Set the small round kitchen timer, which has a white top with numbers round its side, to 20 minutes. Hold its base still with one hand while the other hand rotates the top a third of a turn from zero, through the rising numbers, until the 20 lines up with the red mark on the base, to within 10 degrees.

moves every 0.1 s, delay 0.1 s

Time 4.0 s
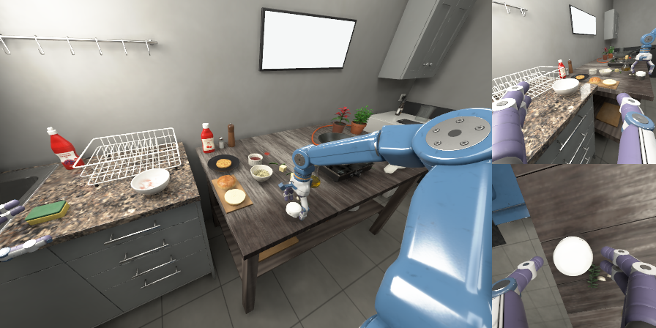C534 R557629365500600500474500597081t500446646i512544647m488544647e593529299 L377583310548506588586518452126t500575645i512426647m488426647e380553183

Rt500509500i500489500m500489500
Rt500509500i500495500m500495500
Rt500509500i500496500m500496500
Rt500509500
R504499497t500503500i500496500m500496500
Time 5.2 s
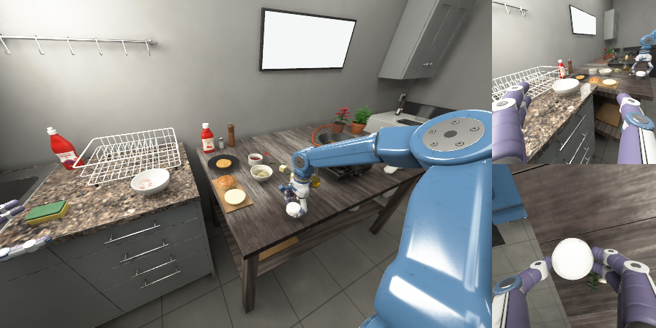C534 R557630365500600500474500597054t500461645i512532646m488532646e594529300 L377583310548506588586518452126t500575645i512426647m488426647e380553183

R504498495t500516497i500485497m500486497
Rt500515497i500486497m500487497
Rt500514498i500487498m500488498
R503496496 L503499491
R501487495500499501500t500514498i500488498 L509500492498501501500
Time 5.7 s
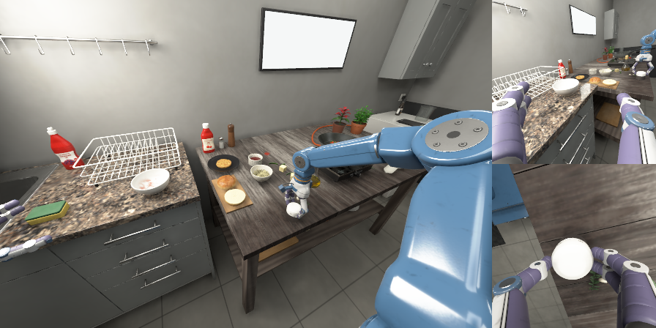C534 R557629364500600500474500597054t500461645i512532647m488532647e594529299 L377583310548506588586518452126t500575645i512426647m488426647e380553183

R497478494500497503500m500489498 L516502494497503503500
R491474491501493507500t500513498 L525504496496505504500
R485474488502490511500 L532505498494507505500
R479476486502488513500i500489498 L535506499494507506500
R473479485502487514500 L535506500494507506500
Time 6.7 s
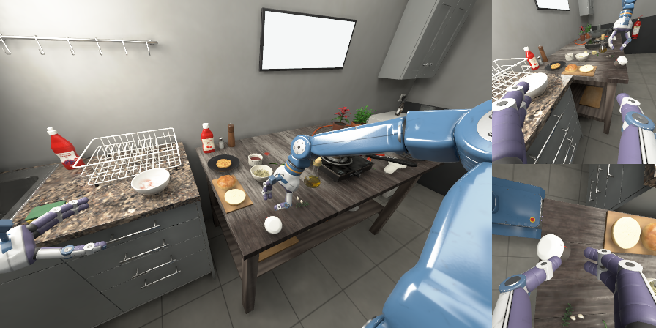C534 R525609353461592500444477579035t500472644i512524645m488523645e591519288 L410591316563531571568522430126t500575645i512426647m488426647e392529203

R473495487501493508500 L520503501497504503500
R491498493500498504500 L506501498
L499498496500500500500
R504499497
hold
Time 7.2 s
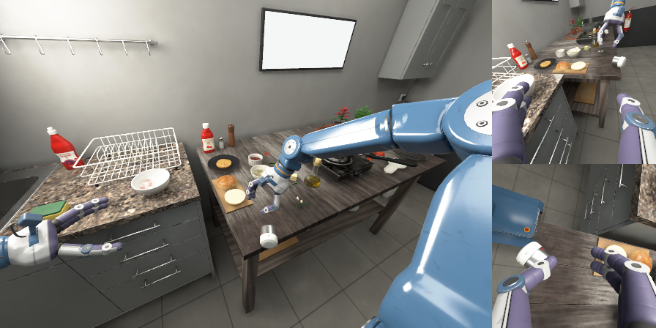C534 R517607350455589498441471575050t500466646i512533646m488533646e586516288 L416592317565535567564522426126t500575645i512426647m488426647e396525209

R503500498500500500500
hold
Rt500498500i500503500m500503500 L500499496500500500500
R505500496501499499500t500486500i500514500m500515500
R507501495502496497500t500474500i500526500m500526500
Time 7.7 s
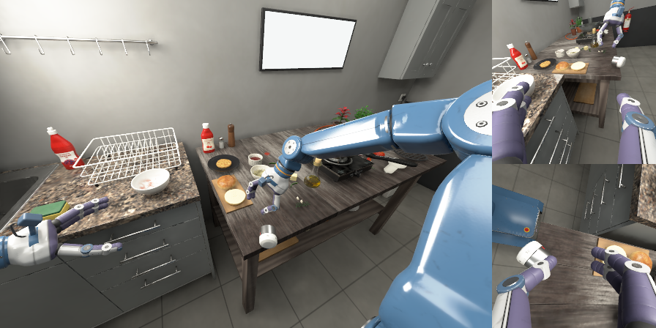C534 R517608350455589499440471575058t500462646i512537647m488537646e587516288 L416592317566534567564522426126t500575645i512426647m488426647e396525208

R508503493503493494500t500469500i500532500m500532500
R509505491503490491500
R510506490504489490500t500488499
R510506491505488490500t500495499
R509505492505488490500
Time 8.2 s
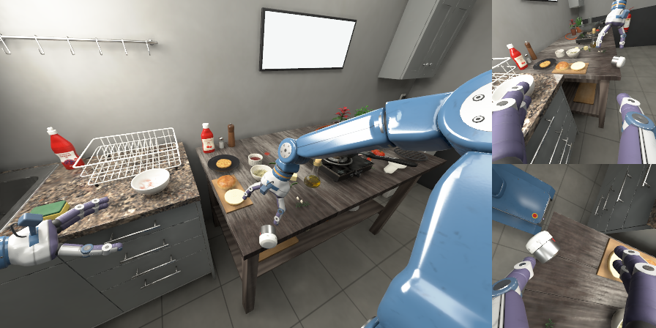C534 R521611346469595498423476560120t500431646i512568647m488568647e581512286 L416592317566535567564522426126t500575645i512426647m488426647e396525208

R508505492504489490500t500499500
R507505492504489490500
R507505493505488491500
R506505494505488491500
R506505494504489490500
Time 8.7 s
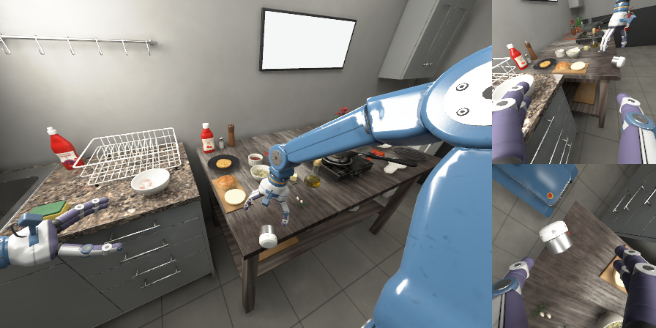C534 R524614343487599502409487539122t500430646i512569647m488568647e570508283 L416592317566535567564522426126t500575645i512426647m488426647e396525208

R505506494505488490500
R504505495505488491500 L499499497
R503504496505488491500
R503504497505489490500
R503504497504490491500
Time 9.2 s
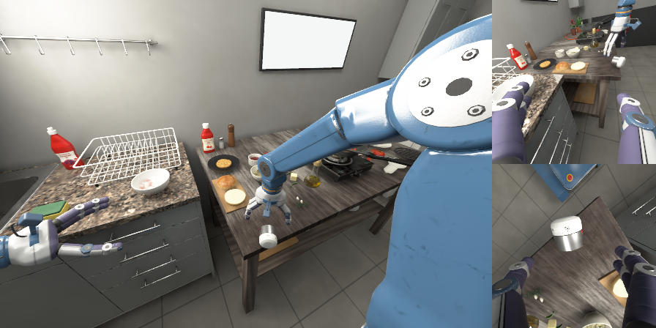C534 R526618342504599510402503518122t500430646i512569647m488568647e555505279 L416592317566535567564522426126t500575645i512426647m488426647e396525209

R501504497503491493500
R501503498503493495500
R501502498502495496500
R502500498501497497500
hold
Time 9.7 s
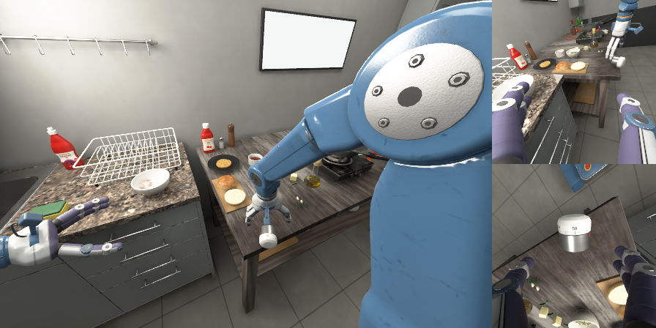C534 R526620341513598514401512506122t500430646i512569647m488568647e546505276 L416592317566535567564522426126t500575645i512426647m488426647e396525209

hold
R501506495502500501500t500502500i500498500m500497500
R501513491503500500500t500512500i500488500m500488500
R501518489504499500500t500512500m500488500
R500520490505499500500t500510500i500489500m500488500
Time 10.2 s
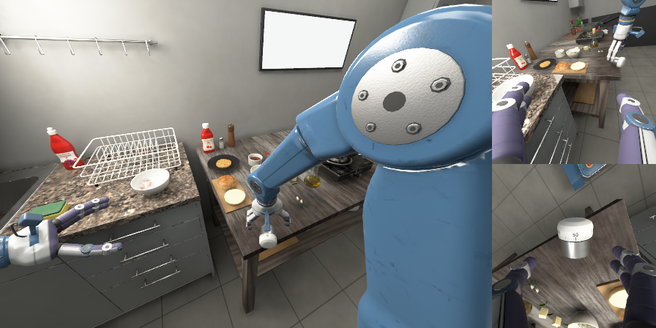C534 R526625339513597518401512506103t500439646i512559647m488559647e542505275 L416592317566535567564522426126t500575645i512426647m488426647e396525209

R501519492505500500500t500506500i500489500m500488500
R501516495504500500500t500504500i500489500m500488500
R501512497503499500500t500505500i500489500m500488500
R501508498t500507500i500489500m500488500
R501503498501500500500t500508500i500488500m500488500
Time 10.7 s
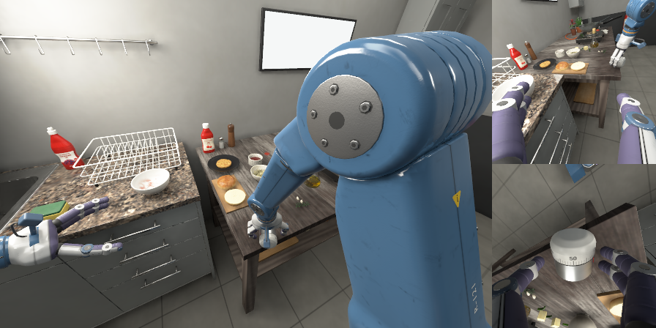C534 R526633337513596525401512506078t500448646i512544647m488542647e535508277 L416592317566535567564522426126t500575645i512426647m488426647e396525209

Rt500509500i500490500m500495500
Rt500509500i500495500m500495500
Rt500509500i500497500
Rt500505500i500499500m500499500
Rt500507499i500491499m500492499
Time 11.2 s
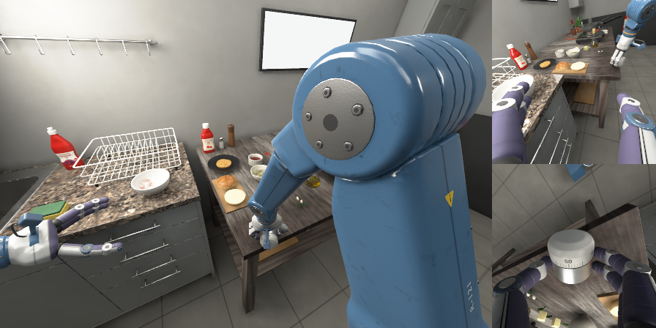C534 R526633337513596525401512506058t500460646i512535647m488534647e534508277 L416592317566535567564522426126t500575645i512426647m488426647e396525209

Rt500520496i500481496m500482496
Rt500532491i500472492m500474493
R500498498t500528492i500477493m500479494 Lt500495500i500506500m500506500
R498492499499502501500t500527493i500477494m500479495 L501499498498500501500t500488500i500512500m500512500
R495486499498504503500t500523495i500480496m500481496 L504499500497500502500t500488500i500512500m500512500
R492484499495508505500t500521495i500481496m500483496 L507500502495501502500t500490500i500511500m500511500
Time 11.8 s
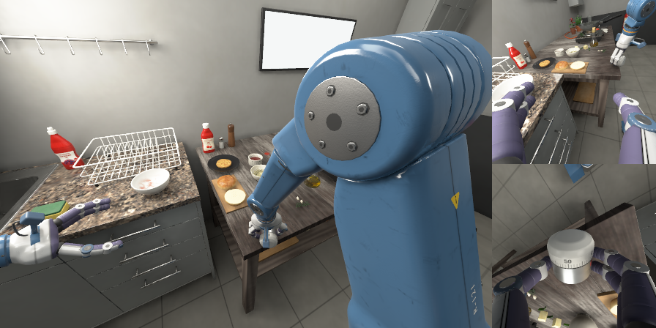C534 R525630337512597523401510509055t500461645i512533647m488532646e535507275 L417592317565537566563522426111t500565646i512437647m488437647e398523210

R488485500492511507500t500519496i500482496m500484496 L510500503493501503500t500493500i500511500m500511500
R483486501490513509500t500518497i500483497m500485497 L510501505492501503500t500495500i500511500m500511500
R480487501490514509500t500518497i500484497 L510501506492501503500t500495500i500510500m500510500
R476488500491514509500m500486497 L510501505493502503500t500494500i500504500m500504500
R473490500491514509500t500517497 L509500504493502504500t500492500i500503500m500503500
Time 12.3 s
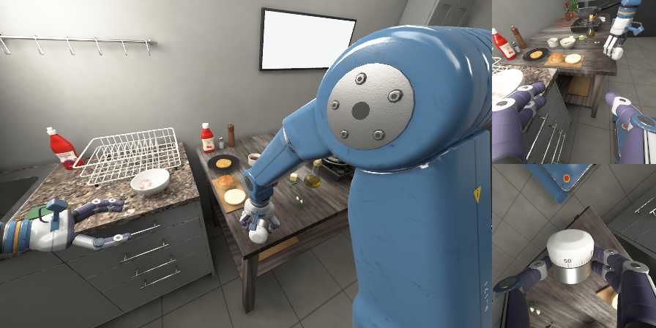C534 R515624337501600505405499532055t500460645i512533647m488532646e539507277 L422593321565549558560515421087t500555646i512451647m488451647e408517220

R471490500491514509500 L509500504493501504500t500501500i500502500m500502500
R470491500491514508500 L510500505493501503500t500490500i500512499m500512499
R467492500491514509500 L511501506493501503500t500497500i500501500m500501500
R466493500491514509500 L510501506493501503500t500496500i500501500m500501500
R465494500491514509500 L510500505493502503500t500500499i500495500m500495500
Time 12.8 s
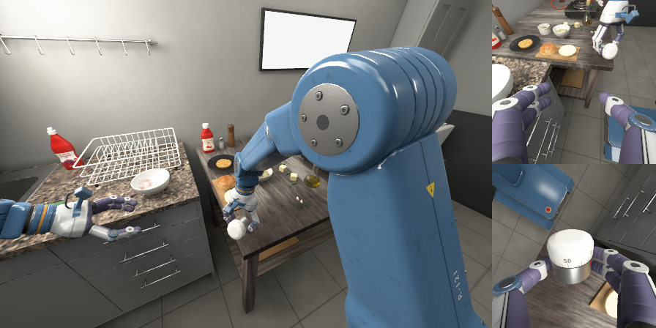C534 R497620338485598490418493556055t500460645i512533647m488532646e533510281 L428595325563561549557507418075t500548646i512456647m488456647e419513229

R464495500491513509500 L510501505493502503500t500500499
R463496499491514509500 L511501505493501503500
R463497499491514509500 L511501505493501503500i500499500m500499500
R462497499490514509500 L511500505493502504500
R464497499490514509500 L510500506493502504500
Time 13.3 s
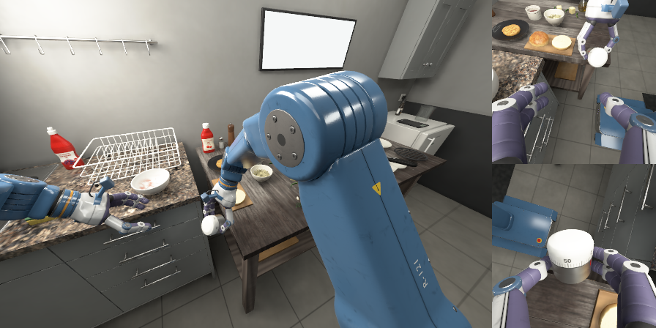C534 R476618339466592480436493577055t500460645i512533647m488532646e526516286 L433596328560571537554499416078t500548645i512453647m488453647e430513238

R466498499491514509500 L511501506493501503500
R467498499491514509500 L511501505493501503500
R471499498492512508500 L510500504494502503500
R477500497493510507500 L509500503495501502500
R484500497495508505500 L507500502496501501500
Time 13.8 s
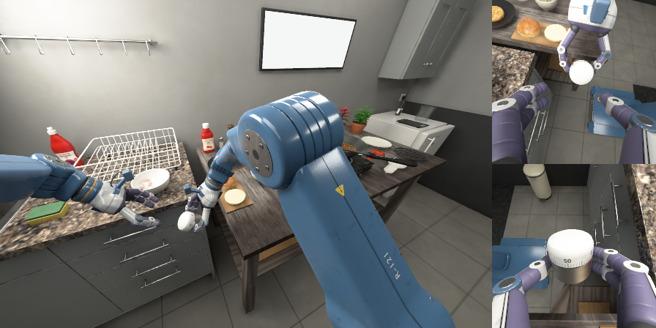C534 R459617339448582476456498590055t500460645i512533647m488532646e520521289 L438597331556578526552491415078t500548645i512453647m488453647e438514245

R489499498496506504500 L505499501497501501500
L503499500
hold
hold
hold
R500498497
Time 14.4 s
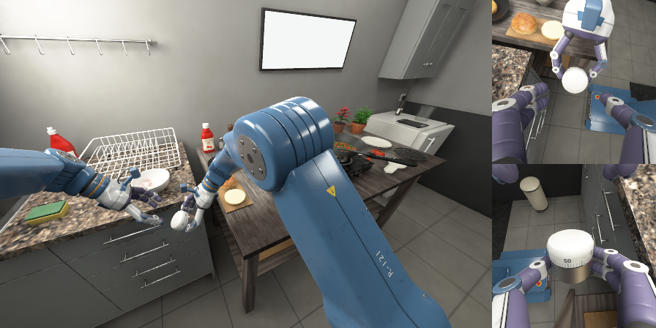C534 R456617340444579476461500592055t500460645i512533647m488532646e519522290 L439597332556579524551489415078t500548645i512453647m488453647e439515247

hold
L502498496
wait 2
L501498498
hold
L501500498
